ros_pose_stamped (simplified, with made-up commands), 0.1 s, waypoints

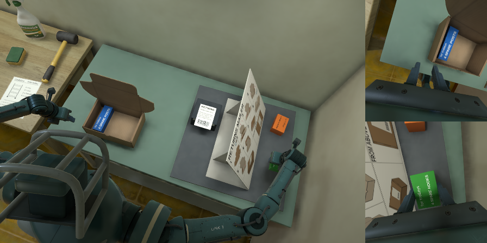R 542 -584 122, 25 3 -97, 11 -99 0, 52. L 344 346 157, 25 -11 -96, 19 -97 16, 31. Base. Camera 27 -282 1262, 42 13 -90, 38 -92 5
right_pose: {position: {x: 0.5424, y: -0.5836, z: 0.1224}, orientation: {x: -0.991, y: -0.056, z: -0.125, w: 0.006}}
right_gripper: {position: 0.0525}
left_pose: {position: {x: 0.3436, y: 0.3456, z: 0.1570}, orientation: {x: 0.985, y: 0.107, z: 0.117, w: 0.069}}
left_gripper: {position: 0.0306}
base: {forward: 0.0000, left: 0.0000, turn_left: 0.000}

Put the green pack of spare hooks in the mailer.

right_pose: {position: {x: 0.5424, y: -0.5829, z: 0.1243}, orientation: {x: -0.991, y: -0.053, z: -0.125, w: 0.006}}
right_gripper: {position: 0.0500}
left_pose: {position: {x: 0.3437, y: 0.3454, z: 0.1568}, orientation: {x: 0.985, y: 0.107, z: 0.117, w: 0.069}}
base: {forward: 0.0004, left: -0.0004, turn_left: -0.001}
